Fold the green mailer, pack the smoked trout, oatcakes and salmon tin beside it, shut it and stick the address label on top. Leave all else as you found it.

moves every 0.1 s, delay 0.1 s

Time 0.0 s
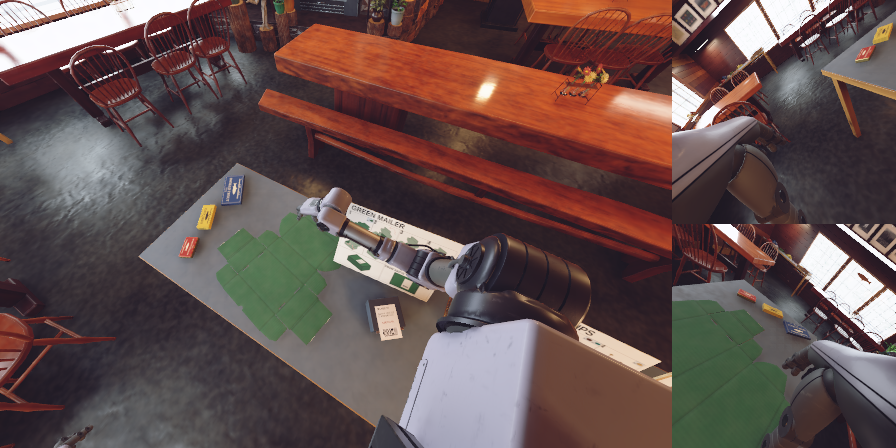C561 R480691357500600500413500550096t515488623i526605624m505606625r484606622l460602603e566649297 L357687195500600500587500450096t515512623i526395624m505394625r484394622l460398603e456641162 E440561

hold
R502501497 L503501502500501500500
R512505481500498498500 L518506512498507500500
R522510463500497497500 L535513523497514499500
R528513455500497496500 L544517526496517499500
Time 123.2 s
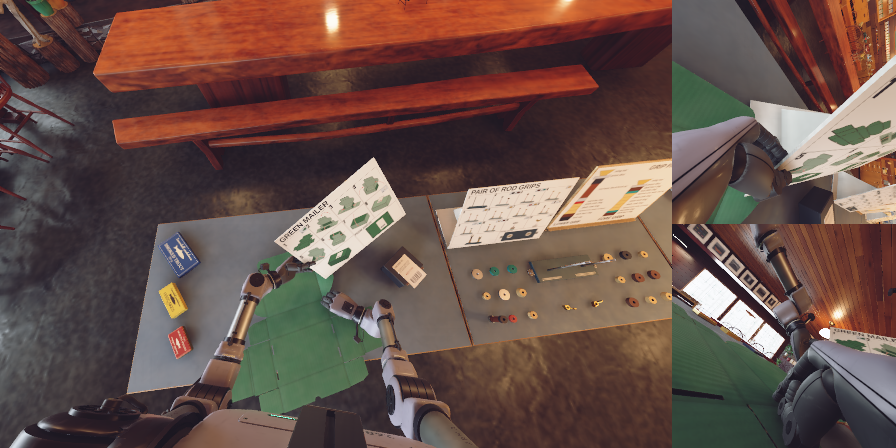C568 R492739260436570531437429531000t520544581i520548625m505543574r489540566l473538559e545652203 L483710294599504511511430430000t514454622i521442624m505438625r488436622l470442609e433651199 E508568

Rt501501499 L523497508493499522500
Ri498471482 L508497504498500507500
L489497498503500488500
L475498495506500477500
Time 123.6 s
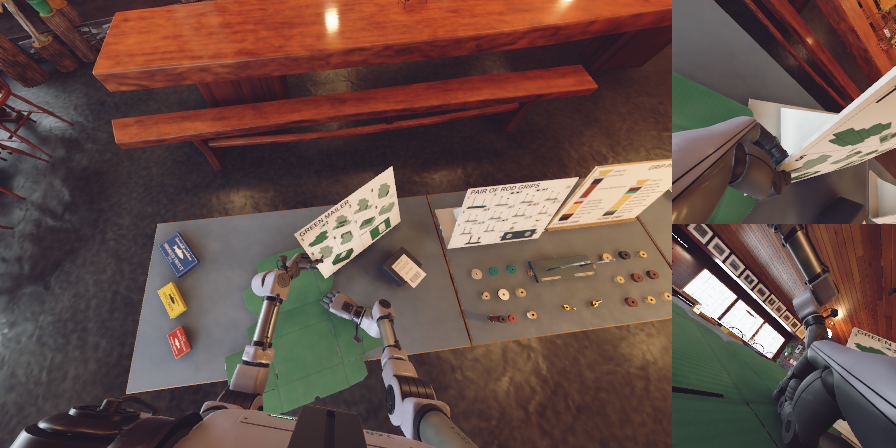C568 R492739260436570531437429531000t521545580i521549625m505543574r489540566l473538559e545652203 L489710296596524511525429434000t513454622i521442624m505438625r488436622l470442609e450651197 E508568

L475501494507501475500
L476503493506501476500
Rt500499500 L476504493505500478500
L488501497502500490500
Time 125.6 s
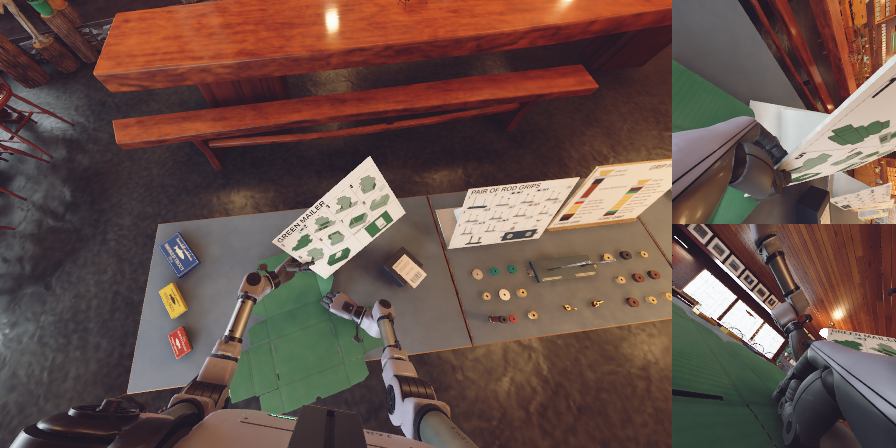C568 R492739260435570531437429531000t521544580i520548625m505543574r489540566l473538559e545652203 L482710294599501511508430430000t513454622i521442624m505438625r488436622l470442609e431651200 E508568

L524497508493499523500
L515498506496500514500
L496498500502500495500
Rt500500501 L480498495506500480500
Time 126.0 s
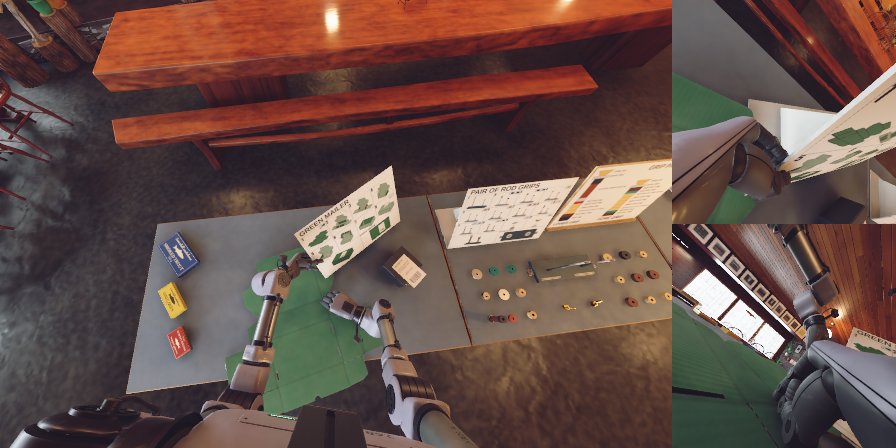C568 R492739260436570531437429531000t521544580i521549625m505543574r489540566l473538559e545652203 L489710296596527510527429435000t512454622i521442624m505437625r488435622l470442609e450651197 E508568

Ri498470482 L475500493506501475500
L476503493506501476500
L476505493506500477500
L481503495504499483500
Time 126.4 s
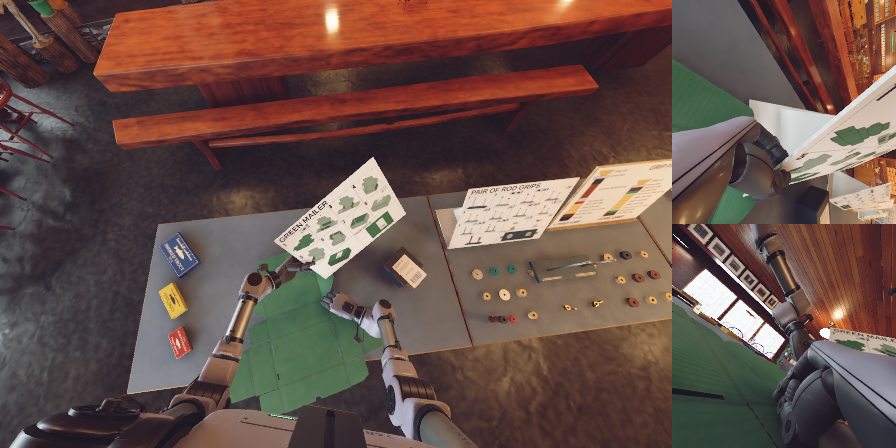C568 R492739260436570531437429531000t521544581i521549625m505543574r489540566l473538559e546652203 L480710293599492511502431428000t513454622i521442624m505438625r488436622l470443608e431651200 E508568

L498499499499500500500
Rt500500499 L514495504495501515500
L521494506493500520500
L523495506493499523500
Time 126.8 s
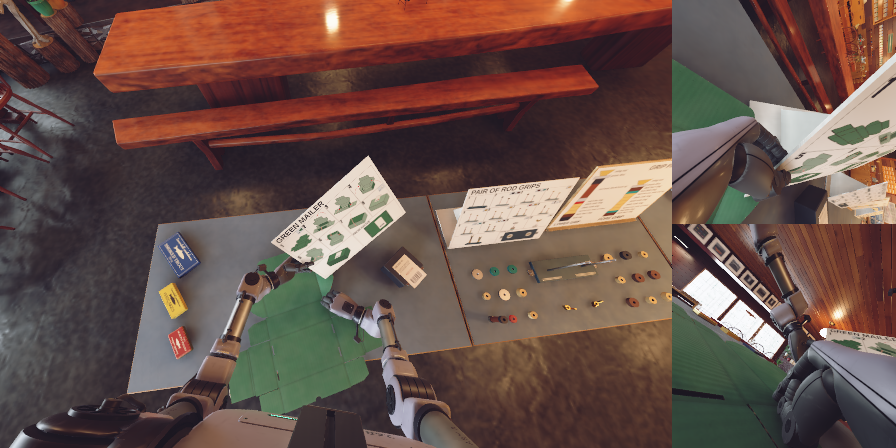C568 R492739260436570531437429531000t521544581i521548625m505543574r489540566l473538559e546652203 L482710294599499510507430429000t512453622i521442624m505438625r488436622l470442609e430650201 E508568

Rt500499500 L523497507493499523500
L518498506495499517500
L500499501500500499500
L483498496505501482500
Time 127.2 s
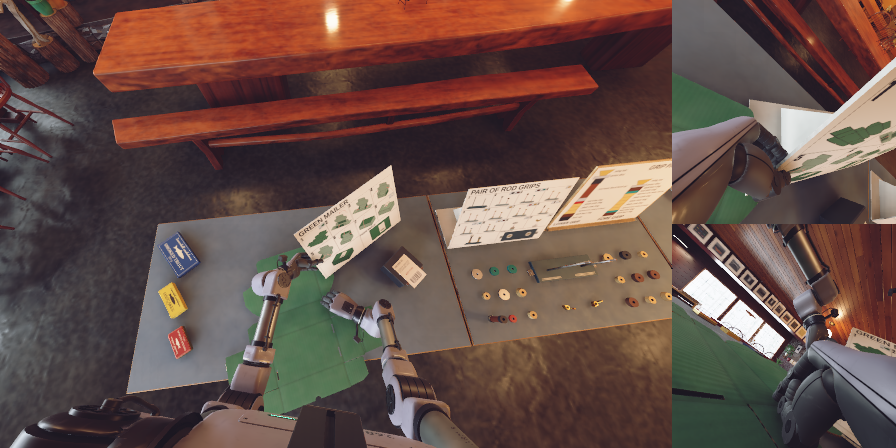C568 R492739260436570531437429531000t521544580i521549625m505543574r489540566l473538559e545652203 L490710296596527511528429435000t512454622i521442624m505437625r488435622l470442609e451651197 E508568

L475499493507501475500
L475502493507500475500
L475505493506500476500
L479504494504500481500
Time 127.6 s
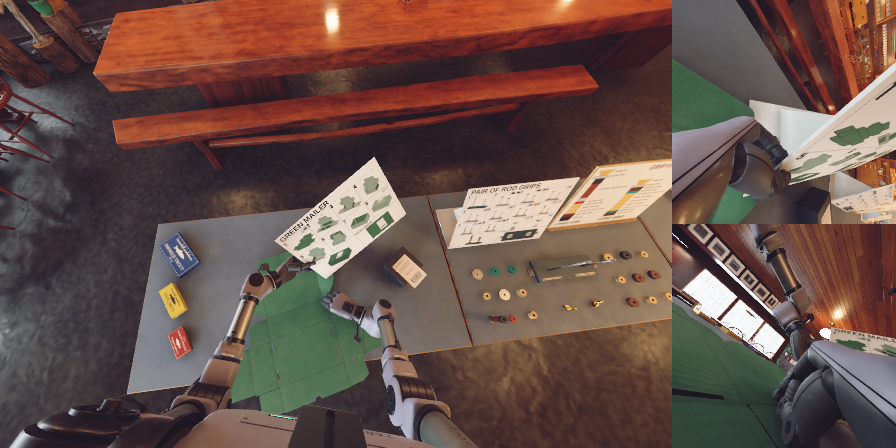C568 R492739260436570531437429531000t521544580i521548625m505543574r489540566l473538559e546652203 L481710293599494511504431428000t513453622i521442624m505438625r488436622l470443608e432651200 E508568

L495500498500500497500
L512496503496500513500
Rt500501500 L520494505494500520500
L521495506493500521500
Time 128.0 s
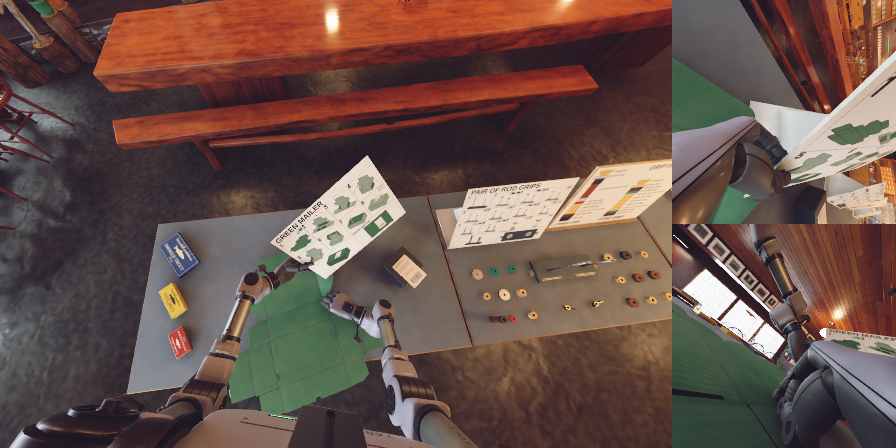C568 R492739260436570531437429531000t521544580i521548625m505543574r489540566l473538559e545652203 L481710294599498511506430429000t513453622i521442624m505438625r488436622l470442609e429650201 E508568

L523497507493499523500
L522498507494499521500
L504498502499500503500
L485498497504501484500m500512495r500506498
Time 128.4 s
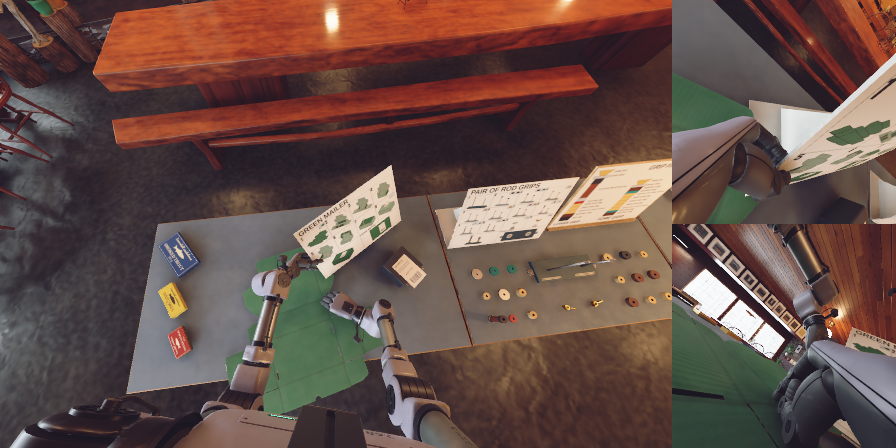C568 R492739260436570531437429531000t521545580i521549625m505543574r489540566l473538559e545652203 L490710296595528510528429435000t512454622i521442624m505437625r488435622l470442609e450651197 E508568

L475499494506501476500
L475502493506500476500
Rt500499500 L475504493506500477500
L477505493505500479500
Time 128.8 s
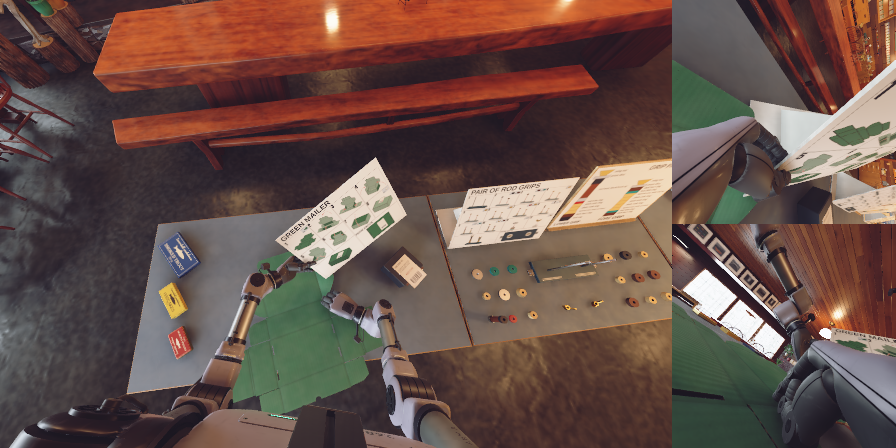C568 R492739260436570531437429531000t521545580i520548625m505543574r489540566l473538559e546652203 L481710294599496511505430428000t513453622i521442624m505438625r488436622l470442608e433651199 E508568

L491501497501500493500
L509497502497500511500
L519494505494500519500
L522494506493500522500
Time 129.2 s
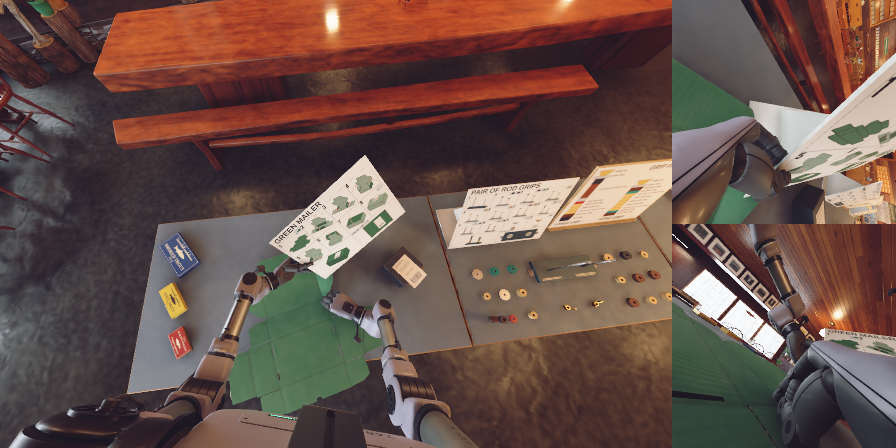C568 R492739260435570531437429531000t521544580i520548625m505543574r489540566l473538559e546652203 L481710293599496511505430428000t513453622i521442624m505438625r488436621l470442609e429650202 E508568

L523497508493499523500
L524498508493499522500
L516498506496500515500
L507497504
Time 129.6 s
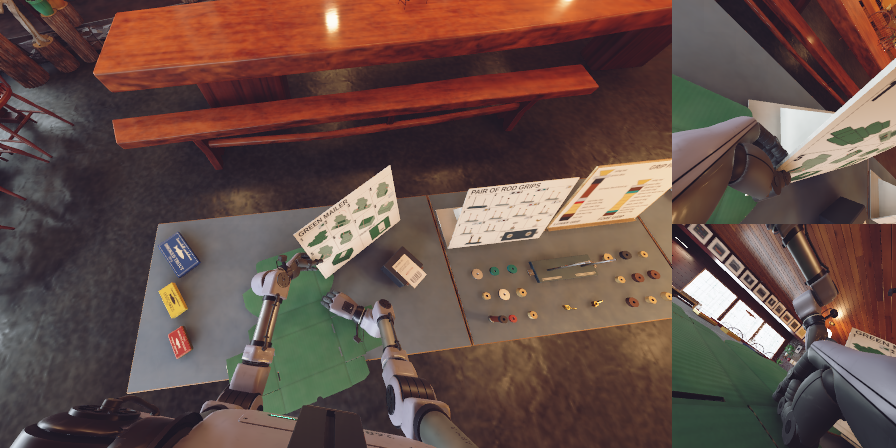C568 R492739260436570531437429531000t521544580i520548625m505543574r489540566l473538559e545652203 L490710296595530510529429436000t512454622i521442624m505437625r488435622l470442609e450651197 E508568

L501497503500500500500
L500498502
R502511494
R501500496500500498500 L500497501
